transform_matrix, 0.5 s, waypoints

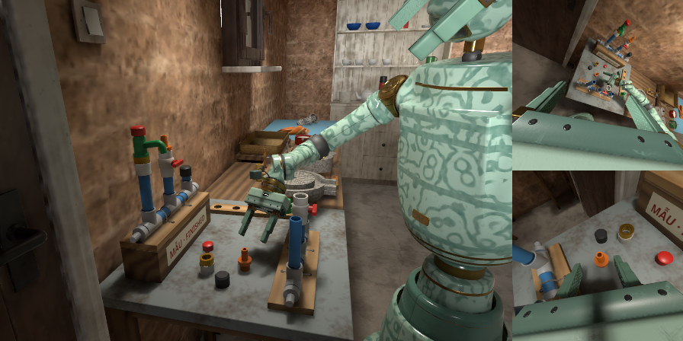R 579 -89 828, 52 51 -69, 70 -72 0, 58. L 436 237 1285, 48 -48 -73, -32 -87 36, 110. Base. Camera 729 627 1242, -21 -93 -31, -98 22 -1
right matrix: 0.489 0.698 0.524 0.579 0.480 -0.716 0.506 -0.089 0.728 0.004 -0.685 0.828; gripper: 0.058
left matrix: 0.815 -0.324 0.480 0.436 -0.062 -0.873 -0.483 0.237 0.576 0.364 -0.732 1.285; gripper: 0.110
base: 0.000 0.000 0.000

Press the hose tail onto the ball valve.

right matrix: 0.490 0.698 0.523 0.600 0.474 -0.716 0.512 -0.074 0.732 -0.003 -0.681 0.795; gripper: 0.040
left matrix: 0.815 -0.324 0.480 0.435 -0.062 -0.873 -0.483 0.237 0.576 0.364 -0.732 1.285
